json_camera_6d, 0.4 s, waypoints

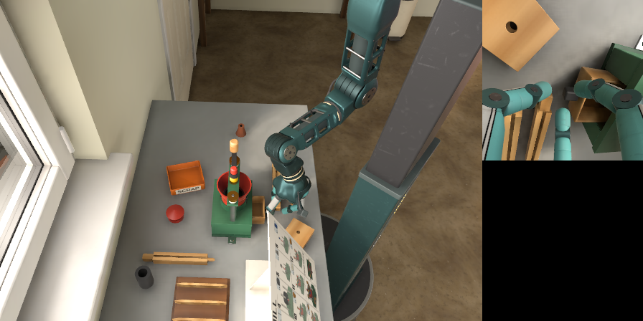R 107 137 1152, -25 61 75, -93 -37 -1, 31, tips 0 -23 152, 21 12 153, -21 12 153. Base. Camera 1042, 3 -63 -78
{"arm": {"position": [0.107, 0.137, 1.152], "rotation": [-0.272, 0.702, -0.658, -0.929, -0.370, -0.010], "gripper": 0.031, "thumb": [0.000, -0.023, 0.152], "index": [0.021, 0.012, 0.153], "middle": [-0.021, 0.012, 0.153]}, "base": [0.000, 0.000, 0.000]}

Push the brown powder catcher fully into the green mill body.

{"arm": {"position": [0.115, 0.140, 1.150], "rotation": [-0.072, 0.768, -0.637, -0.969, -0.205, -0.137], "gripper": 0.031, "thumb": [0.000, -0.023, 0.152], "index": [0.020, 0.012, 0.153], "middle": [-0.020, 0.012, 0.152]}, "base": [0.000, 0.000, 0.000]}
